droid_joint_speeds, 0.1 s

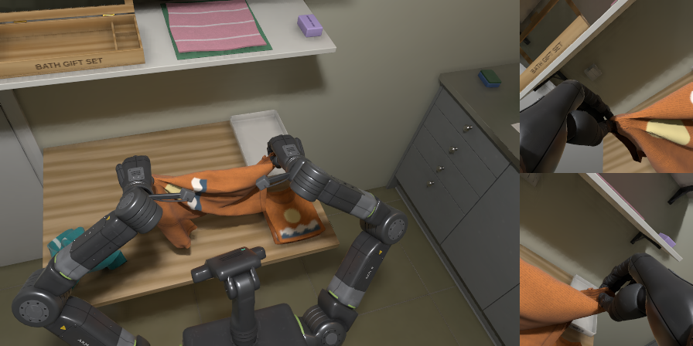R joints 160 40 -73 97 -101 99 -125, 496 -166 411, 47 -1 -88, 88 0 47, 0, tips 16 45 121, 19 60 125, 4 59 125, -12 54 122, -28 55 109. L joints 160 39 -74 96 80 -98 54, 497 174 412, 47 -1 -88, -88 0 -47, 0, tips 13 -47 121, 19 -58 126, 4 -51 123, -13 -49 122, -28 -51 109. Torso joints 86. Base. Camera -183 150 1244, 59 -25 -77, -28 -96 9

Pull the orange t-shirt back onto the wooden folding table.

[0.00, 0.00, 0.00, 0.00, 0.00, 0.00, 0.00, 1.00, 0.000, 0.000, 0.000, 0.000, 0.000, 0.000, 0.000, 0.000, 0.000, 0.000, 0.000, 0.000, 0.000, 0.000, 0.000, 0.00, 0.00, 0.00, 0.00, 0.00, 0.00, 0.00, 1.00, 0.000, 0.000, 0.000, 0.000, 0.000, 0.000, 0.000, 0.000, 0.000, 0.000, 0.000, 0.000, 0.000, 0.000, 0.000, 0.000, -0.027, 0.117, 0.11]
